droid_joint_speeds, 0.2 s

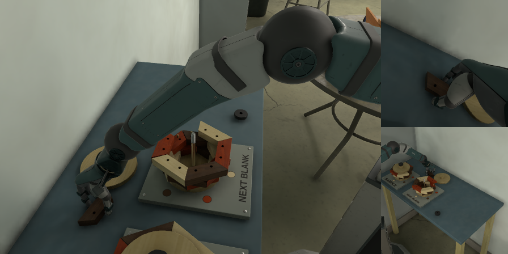R joints 57 71 64 14 20, 467 -577 19, 13 18 -98, 29 -95 -14, 31, tips 15 15 125, 15 78 126, 6 43 74. Torso joints 759. Base. Camera 590 -130 631, -53 -53 -66, -70 72 -1

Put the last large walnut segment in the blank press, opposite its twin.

[0.00, 0.01, -0.01, 0.01, -0.02, 0.67, 0.000, 0.000, 0.000, 0.000, 0.000, 0.000, 0.000, 0.000, 0.000, 0.000, 0.000, 0.000, 0.00]
